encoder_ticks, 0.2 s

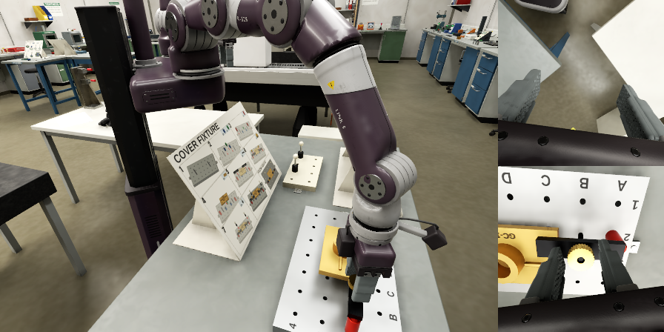R joints 71 81 0 66 -1 34 135, 221 -661 90, -1 0 -100, -43 -90 0, 42. L joints 33 7 17 131 -1 25 -32, 277 330 334, -1 0 -100, -1 100 0, 94. Torso joints 929. Base. Camera -58 -899 521, 28 82 -49, 94 -34 -4
2856,2966,2047,2796,2037,2434,3589,42,2426,2131,2245,3539,2040,2331,1682,94,929,0,0,2048

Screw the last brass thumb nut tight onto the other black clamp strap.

2858,2965,2052,2789,2045,2438,3263,42,2426,2131,2245,3539,2040,2331,1682,94,929,0,0,2048
